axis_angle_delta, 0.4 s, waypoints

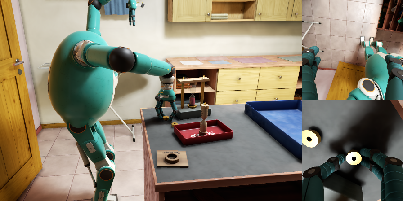R 378 -344 878, 0 -1 -100, -70 71 -1, 30, tips 0 -24 146, 12 23 146, -12 23 146. L 289 331 1297, 0 0 -100, 0 -100 0, 126, tips 0 75 145, 12 -74 147, -12 -74 147. Base. Camera 127 -1403 1355, 15 93 -34, 99 -16 -1

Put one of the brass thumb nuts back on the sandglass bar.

right position: 0.0 0.0 0.0; gripper: 0.8; thumb: 0.0 0.9 -0.1; index: 0.0 -0.7 -0.1; middle: 0.0 -0.7 -0.1
left position: 0.0 0.0 0.0
